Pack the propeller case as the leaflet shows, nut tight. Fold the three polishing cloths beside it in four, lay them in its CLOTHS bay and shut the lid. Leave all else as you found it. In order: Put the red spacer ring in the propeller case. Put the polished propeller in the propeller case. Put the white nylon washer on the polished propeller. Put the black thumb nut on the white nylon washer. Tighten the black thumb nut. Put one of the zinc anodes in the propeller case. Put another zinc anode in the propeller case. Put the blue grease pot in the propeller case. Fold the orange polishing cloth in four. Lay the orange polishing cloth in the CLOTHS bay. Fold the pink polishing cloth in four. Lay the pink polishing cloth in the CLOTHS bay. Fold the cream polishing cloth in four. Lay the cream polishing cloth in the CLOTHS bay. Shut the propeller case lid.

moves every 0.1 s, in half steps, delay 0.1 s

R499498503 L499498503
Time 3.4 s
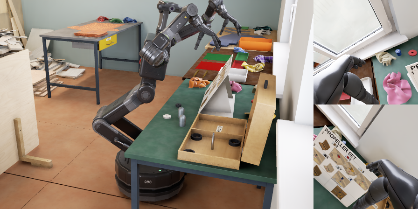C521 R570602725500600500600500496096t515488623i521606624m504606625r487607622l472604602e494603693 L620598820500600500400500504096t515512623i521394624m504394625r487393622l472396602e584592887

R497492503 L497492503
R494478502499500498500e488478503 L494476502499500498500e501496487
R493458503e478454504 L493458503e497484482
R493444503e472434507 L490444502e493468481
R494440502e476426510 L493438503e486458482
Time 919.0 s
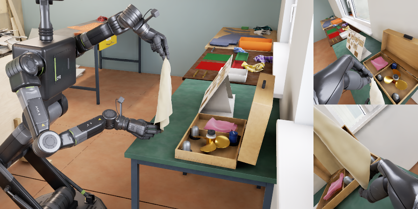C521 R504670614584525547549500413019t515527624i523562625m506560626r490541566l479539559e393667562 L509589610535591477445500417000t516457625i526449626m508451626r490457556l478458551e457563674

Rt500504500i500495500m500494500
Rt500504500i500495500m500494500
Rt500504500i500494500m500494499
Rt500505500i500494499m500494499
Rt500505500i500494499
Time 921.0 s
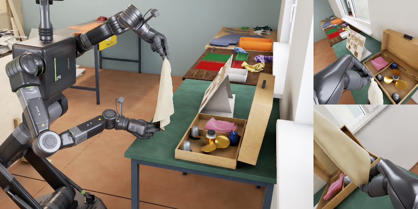C521 R504670614584525547549500413000t515536625i524548625m508548626r490541559l479540554e393667562 L509589610535591477445500417000t516457625i526449626m508451626r490457556l478458551e457563674

Rr500501498
R498496501 L497498503498502501500
R496496495499498503500r499501499l500501499 L496498506498504501500
R496494491497496503500r499501499 L497498508498506501500
R496494489497494503500 L497498510500506500500
R496496489497494503500 L497498510499508498500
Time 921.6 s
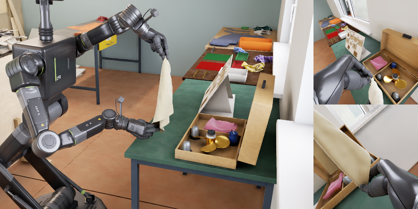C521 R503670613583527548550500413000t515536625i524548625m508548626r490542556l478542551e392667561 L509589611535591475443500418000t516457625i526449626m508451626r490457556l478458551e458563676

R496496489 L497498508499508498500
R496494491499496503500 L497496508497506499500e503490518
R496494491499494503500 L495498509498506501500
R496494491497494503500 L495498510500506500500
R496496489497496503500 L497500510500508500500
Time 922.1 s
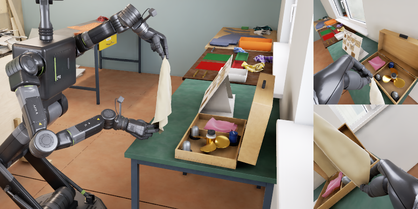C521 R502669610580530552554500416000t515537625i524548625m508548626r490543556l478542551e391664556 L509589612534590472438499422000t516457625i526450626m508451626r490457556l478458551e459562680

R496494489497496503500 L497498508500508500500
R496494489499494503500 L497498508500508500500e500492517
R496494491497494503500 L497498508499506498500e498490518
R496494491497494503500 L497496508497506499500e501492519
R496494489 L495498509498508501500e503496518
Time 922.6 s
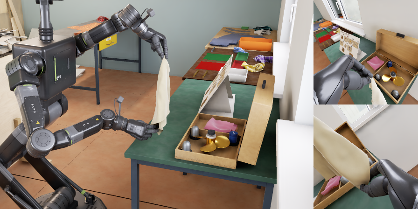C521 R501669607577533554558500418000t515537625i524548625m508548626r490543556l478542551e390661551 L508589613532590471433500426000t516457625i526449626m508451626r490457556l478458551e460561684

R496494489499496503500 L495498510500508500500
R496494491497494503500e500482478 L497500510500508500500
R496492491497494503500e500476478 L497496508497506499500
R496494491497494503500e499480481 L497498508497506499500
R496494491e498484484 L495498509499506498500
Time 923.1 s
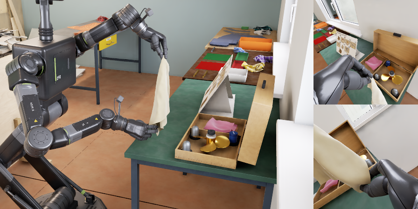C521 R501668604574536557561500421000t515537625i524548625m508548626r490543556l478542551e390657547 L508589615531590468428499430000t516457625i526449626m508451626r490457556l478458551e461560689

R496492491498494501500e500484483 L497500510500508500500
R496492491497494503500e498484484 L497498510500508500500
R498492490497494503500e498484484 L497498510500508500500
R498490490497496503500e499482486 L495498509497508499500
R497494488497496503500e498482484 L495498509497508499500
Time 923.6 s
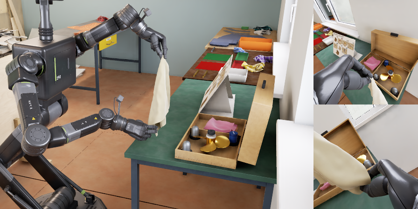C521 R500667601570539560565500424000t515537625i524548625m508548626r490543556l478542551e389653542 L507589616529589466424500435000t516457625i526450626m508451626r490457556l478458551e462560693

R496492491497494503500e498482484 L497498508499506498500
R496494491e498482484 L497498510500506500500
R498490490498494501500e499482486 L497498510500508500500
R498492490497494503500 L497500508498508501500
R498492490497494503500 L497500508497508499500
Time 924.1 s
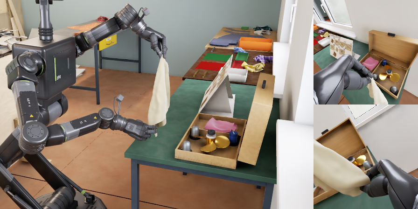C521 R499666598567541562568500427000t515537625i524548625m508548626r490543556l478542551e389648539 L506589617527589463420499440000t516457625i526450626m508451626r490457556l478458551e463560697

R497492493497496503500 L497498508499506498500
R496492491496496501500 L495498510500508500500
R498490490496494501500 L497498510500508500500
R498492490499494503500 L497498510497508499500
R499490492499494503500 L497498508497506499500
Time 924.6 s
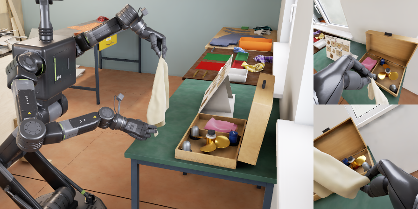C521 R499664595563545564571500430000t515537625i524548625m508548626r490543556l478542551e388644535 L506590619525588461416499445000t516457625i526450626m508451626r490457556l478458551e464561701

R498490490496496501500 L495498509500506500500
R499490492496496501500 L495498509500508500500
R498492490497494503500 L497498508499508498500
R499490492497494503500 L497498510497508499500
R499490492497494503500 L497498510498508501500
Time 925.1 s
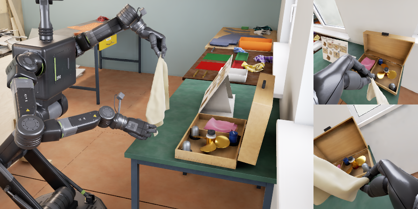C521 R499663592559547565574500433000t515537625i524548625m508548626r490543556l478542551e388639532 L505590620523588458413500451000t516457625i526450626m508450626r490457556l478458551e464562705

R499490492496494501500 L497498510498508501500
R498492490496494501500 L497498508500508500500
R499490492496496501500 L497498508499506498500
R499490492497496503500 L497498508499506498500
R499490492497494503500 L495500509497508499500
